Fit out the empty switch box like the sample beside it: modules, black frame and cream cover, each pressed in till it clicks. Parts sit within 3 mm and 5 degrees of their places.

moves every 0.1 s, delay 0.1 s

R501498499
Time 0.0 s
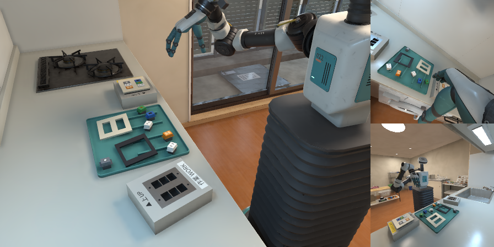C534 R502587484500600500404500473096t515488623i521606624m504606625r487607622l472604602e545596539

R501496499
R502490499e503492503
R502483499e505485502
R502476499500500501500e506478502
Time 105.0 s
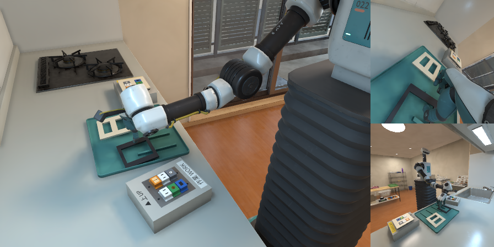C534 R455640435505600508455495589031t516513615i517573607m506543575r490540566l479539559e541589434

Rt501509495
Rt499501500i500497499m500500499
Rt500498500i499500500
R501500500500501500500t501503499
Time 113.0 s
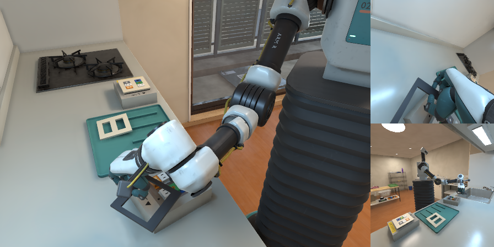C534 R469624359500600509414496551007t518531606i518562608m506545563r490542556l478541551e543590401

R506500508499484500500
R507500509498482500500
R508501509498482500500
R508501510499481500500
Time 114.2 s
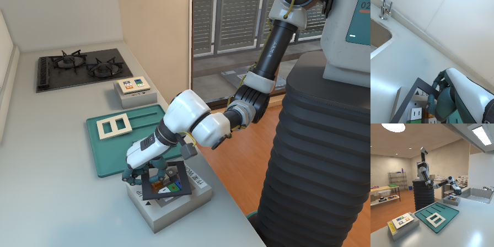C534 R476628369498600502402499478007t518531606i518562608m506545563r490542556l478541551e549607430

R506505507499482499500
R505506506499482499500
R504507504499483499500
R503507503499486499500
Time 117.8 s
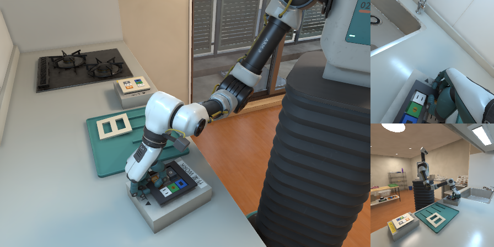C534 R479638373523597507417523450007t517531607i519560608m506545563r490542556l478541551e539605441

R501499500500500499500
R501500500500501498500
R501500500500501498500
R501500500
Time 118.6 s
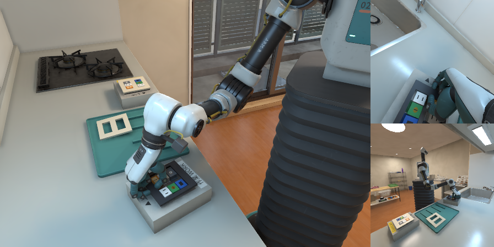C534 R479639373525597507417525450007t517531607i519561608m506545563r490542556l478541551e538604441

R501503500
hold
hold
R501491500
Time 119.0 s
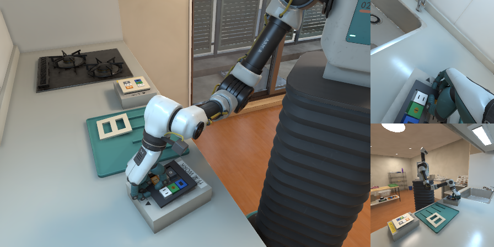C534 R479640373525597506417524450007t517531606i519561609m506545563r490542556l478541551e539605441

R501482500
R500483500
R501491500t502504497i500496499
hold
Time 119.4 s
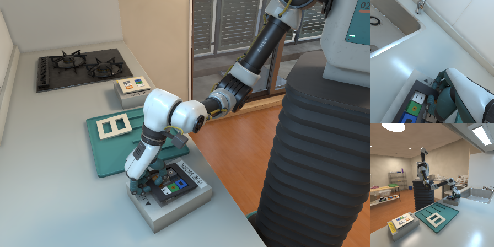C534 R479636373525597507417525450007t517530608i519559607m506545563r490542556l478541551e538604442

hold
hold
R500500499
R500502499500499500500
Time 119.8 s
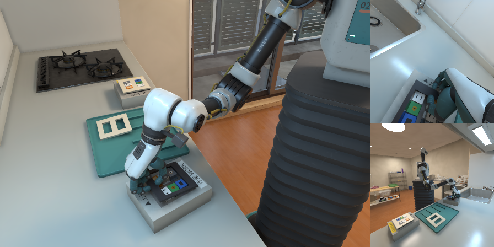C534 R479636373525597507417525450007t518530608i518560607m506545563r490542556l478541551e538604442

R500504499t501505495i500497499
R500504500
R500505500
R500505500
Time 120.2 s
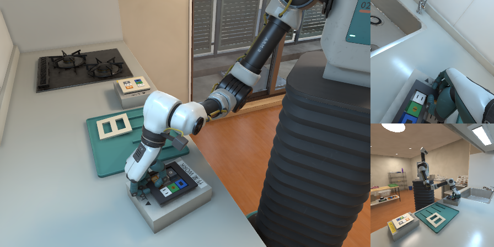C534 R479638373525597507418525449007t518531607i518561608m506545563r490542556l478541551e538604441

R500504500499500502500
R500503499498500503500
R500502499497501504500
R500501499497501504500
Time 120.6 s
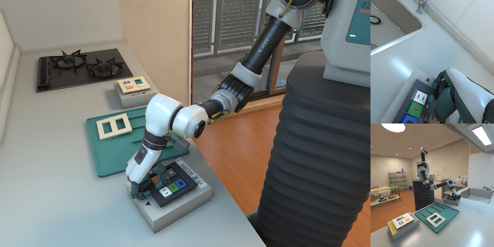C534 R479640373522597505417522449007t518531606i518562609m506545563r490542556l478541551e539605443

hold
hold
R499499499500500501500
hold
hold
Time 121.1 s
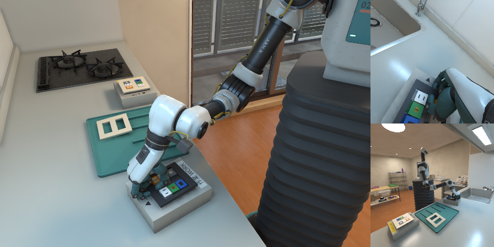C534 R479641373520598503416518449007t518531606i518562609m506545563r490542556l478541551e541606444

R501499499499500501500
R502498499498500503500t500504498i501494497
R502499500497500505500
R501499500496500506500
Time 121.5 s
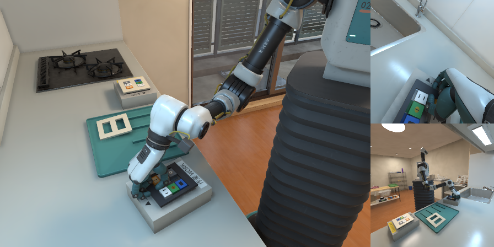C534 R479640373518598502416516448007t518531606i518562609m506545563r490542556l478541551e541606445

R502499500496500505500
R502498500497500505500
R501499500498500503500
hold
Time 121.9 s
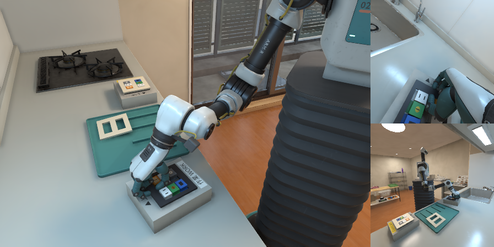C534 R479640373510599497415507447007t518532606i518562609m506545563r490542556l478541551e544608448

hold
R501499500
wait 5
Rt500501499i501496498
Rt499500500i500499500
R501498499t500498500i500502500
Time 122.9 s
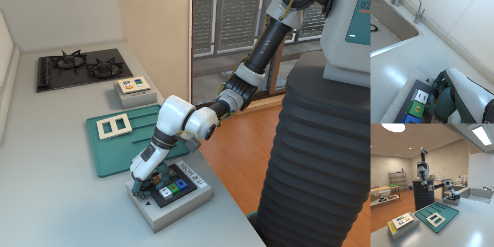C534 R479641373510599496415506447007t518532606i518562609m506545563r490542556l478541551e544608449

Rt500495502i500504500
Rt500492500i499508499m500499503r500499502l500500501
Rt500495500i499506499m500499507r501497503l500499504
Rm500498507r500498506l500499503
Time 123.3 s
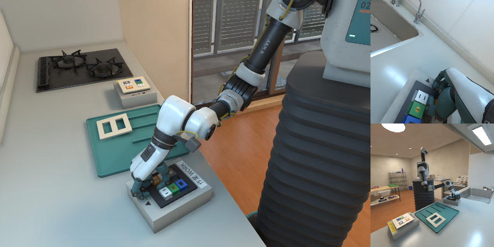C534 R479640373510599496415506447014t517527607i517567609m506545563r490542556l478541551e544608449

Ri500500499m500499507r500499504l501498505
Rm500500505r500500503l501500503
Rr500500502l500500503
R501496500r500500502l500500502
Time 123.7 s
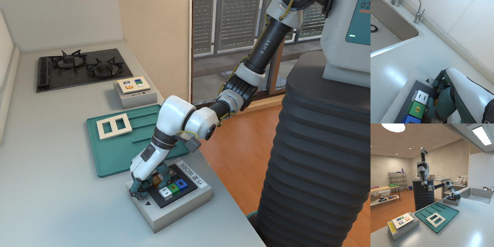C534 R479640373510599496415506447017t517524606i517570608m506543572r490540562l478539557e544608449

R501493500m500500501r500500502
R502487501500499501500r500500502
R505481502501498503500r500500502l501500501
R512479507501498505500
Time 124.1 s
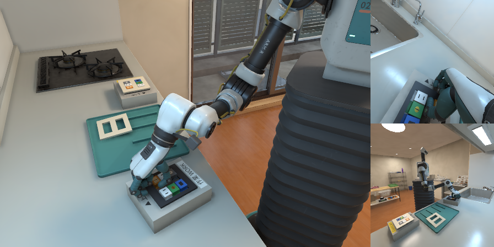C534 R479638373509600496415506447017t517524606i517570608m506543574r490540564l478539559e544608449

R521483513501497506500
R525489515502496506500
R521494512502497505500
R513497507501498503500
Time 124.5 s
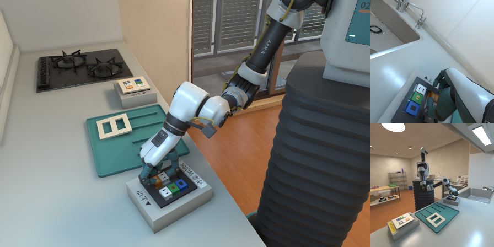C534 R486632377502600498417500443017t517524606i517570608m506543574r490540566l479539559e548609454

hold
R501499500500500500500
R500499499
hold
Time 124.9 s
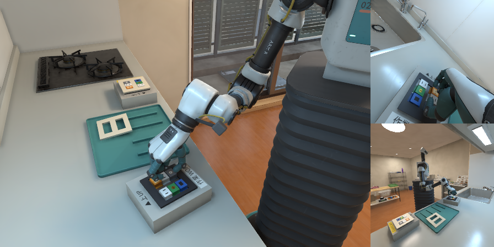C534 R489631379499600499418498442017t517524606i517570608m506543574r490540566l479539559e551610456

hold
Rt500496505i499507504m500501505r500500501
Rt500480514i499527508m498512524r499501514l500499507
Rt500460513i502547504m497546540r497525542l499505528
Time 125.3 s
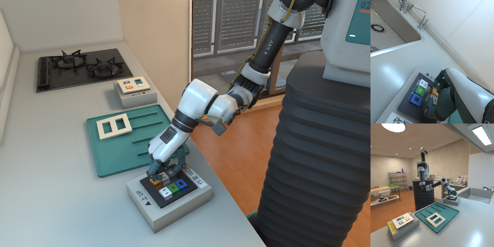C534 R489631379499600499418498442022t517522609i516574610m506544578r490540567l479539560e552610456

Rt497449498i504546496m498577529r494566545l494538544
Rt497459486i505530492m500574507r498588520l490579522
Rt496478486i503515493l491575498
Rt500493492l497544482
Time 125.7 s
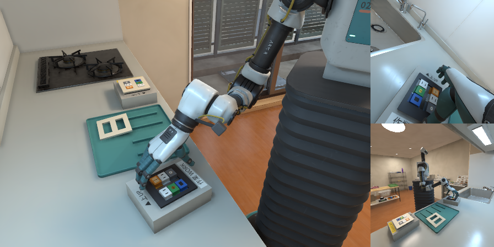C534 R489632379499600499418499442096t515467611i520625609m504622612r486614613l471596604e552610456

Rr501508495l501513489
Rt501504503i500495505m500494505r501495505l503495505
Rt500512510i500488510m500488510r500489509l502491508
R501500500t500511509i500488510m500488510r500488509l501490509
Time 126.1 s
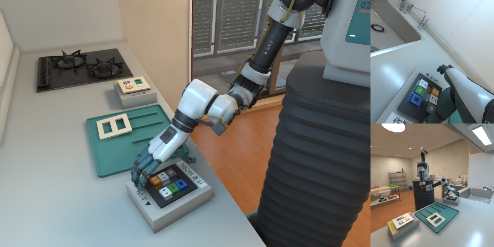C534 R489631379499600499418498442096t515466608i521627610m504627611r487627608l471618592e551610456

Rt500510507i500487509m500488509r500488509l500489508
R501501500i500487508m500488507r500489507l500489507
Rt500504502i500486507m500488506r500488506l501490506
R501501499t500504502i500486504m500488503r500487503l501493504
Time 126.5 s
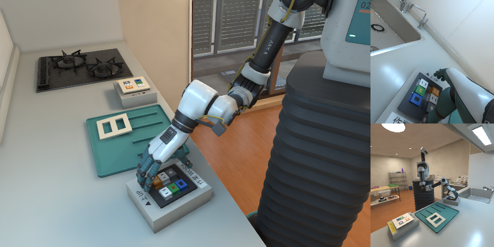C534 R489632379499600499418499442096t515478617i521610622m504611623r487611619l472603602e552610456

Rt500505503i500489502m500489502r500489502
R501500499t500508505m500493501
R501500499t500507504m500495500r500496500l500499501
Rt500512503
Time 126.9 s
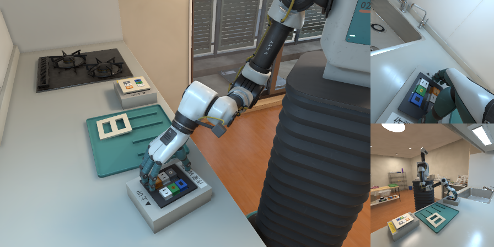C534 R489633379499600499418498442096t515485622i521597625m504599625r487599622l472598605e552610456

R501500500t500502501i500498501m500499500
R501501500t500509502i500495501m500497500
Rt500504501i500499500m500499500
R501500500t500513502i500496500m500497500
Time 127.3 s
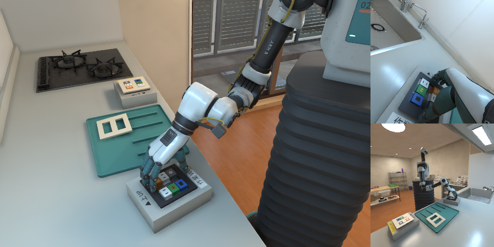C534 R489634379499600499418498442087t515493625i520594626m504596625r488597621l472598606e552610456

R501500500t500517502i500493500m500496500
R501501500t501519501i500491501m500495500
R501502499t500514500
R501504499t500485498i501508499m500504500
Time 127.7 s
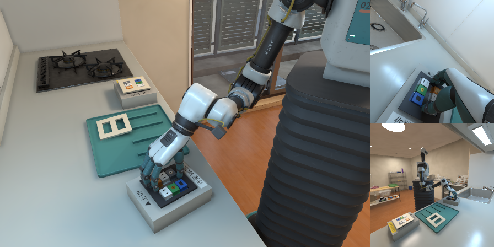C534 R489634379499600499418499442060t515514627i520586626m504591625r488597621l472598606e553610457

R501507500t500482498i501511499m500506500
R502510501t500481497i501510498
R505516503t500480496i500504499
R506519504t500477496i500501500
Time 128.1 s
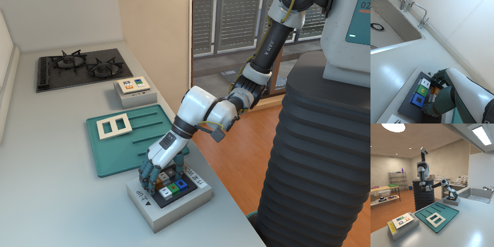C534 R488636378498600498418497442069t515512626i521596625m504595625r488597621l472598606e553611456

R507519505t500475496m500502501
R506517505t501472496
R505511504t501469495i500499500m500503502
R504504503t501467494
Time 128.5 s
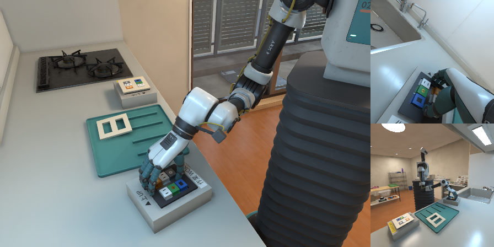C534 R488636378497600497418496442069t515511625i521597625m504594624r488597621l472598606e554611457

R505499503t501465493
R506496503i500499500m499504501
R506496504t500482497i500495501m500498500
Rt500495499i499491502m500494500
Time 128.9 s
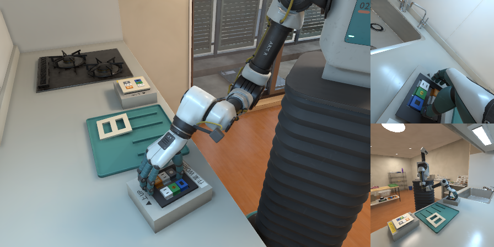C534 R487635378498600498418497442077t516504626i521596625m504597626r488597621l472598606e553611456

Rt500508500i499490501m500494499
Rt500513502
Rt499497500i500509499m500505500
Rt499494499
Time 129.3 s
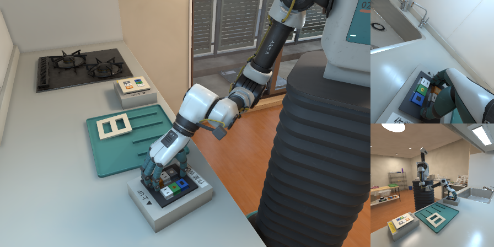C534 R489635379499600499418498442069t516504625i520585627m504591625r488597621l472598606e553611457

R500499498
R500499498
R500499498
hold
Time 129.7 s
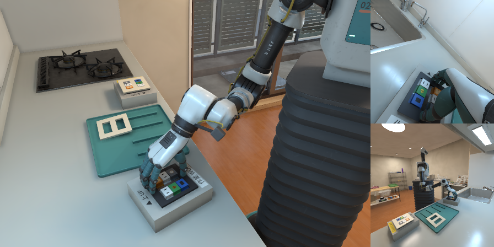C534 R488635379499600499418499442084t515497624i521597626m504597626r488597621l472598606e553611456

hold
R502499500
R503501501
R503506502
R503511502
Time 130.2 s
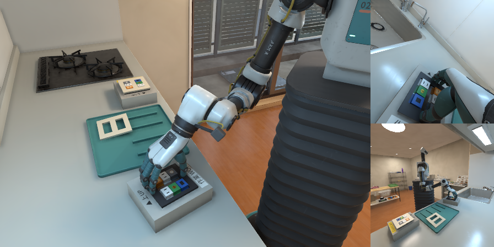C534 R488635379499600499418498442085t515497624i521597626m504597626r488597621l472598606e553611456

R504518502
R504524503m500499500
R504525503
R499500498500500500500t502501501
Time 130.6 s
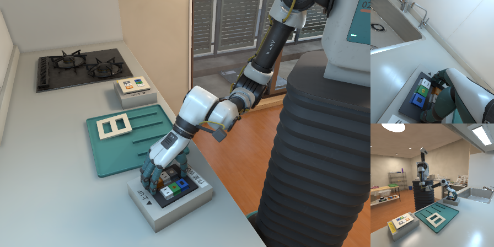C534 R489636379498600498418498442085t513497624i521597626m504597625r488597621l472598606e553611456

hold
R499500498t502500501
hold
Rt500501500
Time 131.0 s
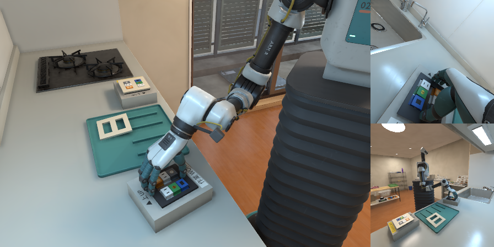C534 R488636378499600499418499442085t515497624i521597626m504596625r488597621l472598606e552611456

hold
R501494501
R500489503500502501500t501493499i500504499m500506500r500505500l500504498
R494488509500507501500t501484496i501516494m500518496r500517496l500510494
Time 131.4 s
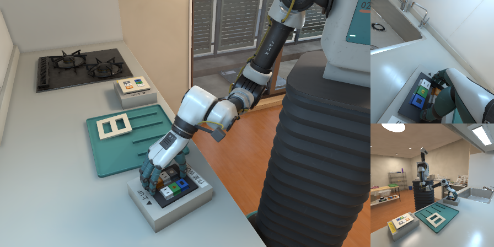C534 R488635378499600499418498442083t515498625i521597626m504596625r488597621l472598606e553611456

R489493517500512501500t500477491i500526487m500523491r500525489l499520486
R484497525501516501500t501478489i500521488m500518491
R481499529501518501500t499486491m500512492r500511493
R480499531501520500500r500505497l499505495
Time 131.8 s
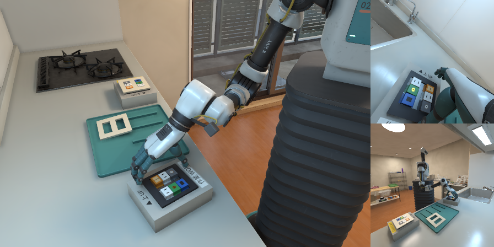C534 R484633385498600499411498455096t515475617i521620615m504618618r487620613l472614595e549609461

R480498531501520500500t499498498l499504496
R480498531501520500500r500501499
R480498530501520501500
R480499531502520500500
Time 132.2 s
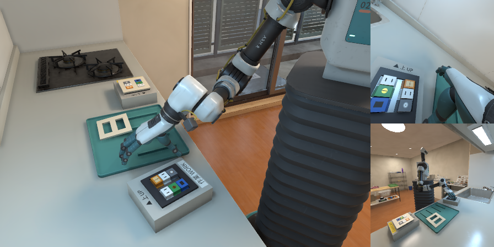C534 R475633398498600501402498481096t515469612i521623612m504624614r487625610l471620590e542604469

R480499530502520500500
R480499531501520500500
R480499530501520500500
R480498530502520500500
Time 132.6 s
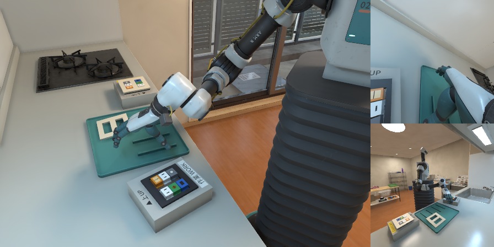C534 R467633411498600503401498510096t515469612i521623612m504624613r487625609l471621589e534598476

R480498530502520500500
R480498530501520500500
R479498531501520500500
R479498531501520499500
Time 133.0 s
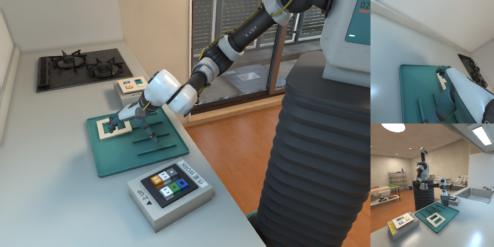C534 R458633424500600504408498538096t515469612i521623612m504624613r487625609l471621589e527591480

R480499531501520499500
R480498530501520500500
R480498530501520500500
R480498530501520499500
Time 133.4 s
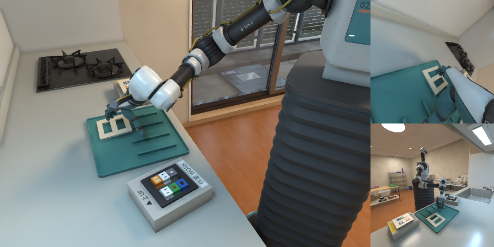C534 R450633437502600505422499563096t515469612i521624612m504624613r487625609l471621589e521584481

R480499531501520499500
R480500531501520499500
R480502531501519499500
R482503528501518499500
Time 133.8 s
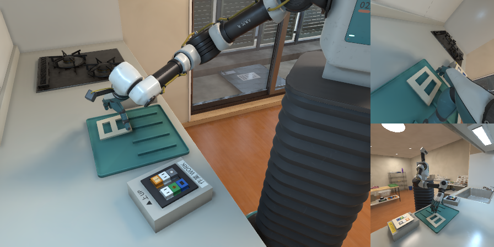C534 R441633450505600505443499582096t515469612i521624612m504624613r487625609l471621589e516580479

R485504523501515500500
R490506516501511500500
R495507511501507500500
R499506505
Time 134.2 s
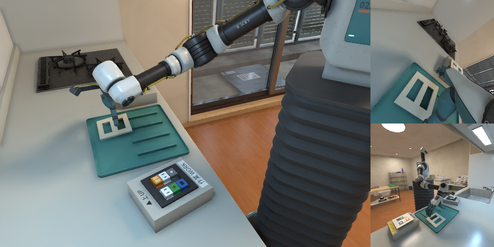C534 R434636460508600504462499593096t515469612i521624612m504624613r487625609l471621589e514581471

R501504501
R501501500
hold
hold
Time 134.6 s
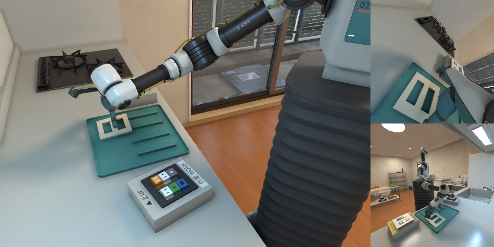C534 R434638461508600504465499594096t515469612i521624612m504624613r487625609l471621589e514582468

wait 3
R503497501
R504497501
hold
hold
